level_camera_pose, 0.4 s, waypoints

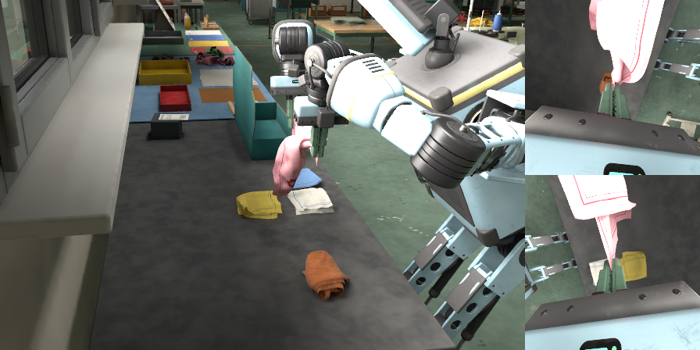R 88 424 1322, 3 97 -24, -98 -1 -17, 2. L 128 416 1105, -3 99 14, 99 0 17, 3. Base. Camera 710, 1 40 92, 100 -2 0
R522606580503597476402499483002 L532604526497599514599500517003 B500500500

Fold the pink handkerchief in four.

R522606580503597476402499483006 L532604526497599514599500517000
